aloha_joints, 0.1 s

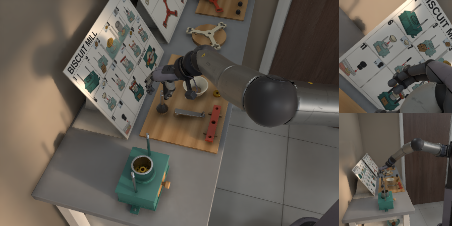R joints 110 15 -69 101 -53 48 90, 352 -602 147, 9 -11 -99, 63 -76 14, 35, tips 13 17 104, 19 65 105, 5 63 105, -8 34 56. Torso joints 845. Base. Camera 668 -31 893, -32 -52 -79, -85 53 -1
[1.927, 0.262, -1.210, 1.764, -0.919, 0.841, 1.562, 0.43, 0.013, 0.017, 0.104, 0.019, 0.065, 0.105, 0.005, 0.063, 0.105, -0.008, 0.034, 0.056, 0.845, 0.000, 0.000, 0.000]

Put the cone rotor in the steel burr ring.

[1.898, 0.357, -1.196, 1.679, -0.964, 0.761, 1.660, 0.43, 0.013, 0.016, 0.104, 0.019, 0.063, 0.105, 0.005, 0.063, 0.105, -0.008, 0.034, 0.056, 0.845, 0.000, 0.000, 0.000]
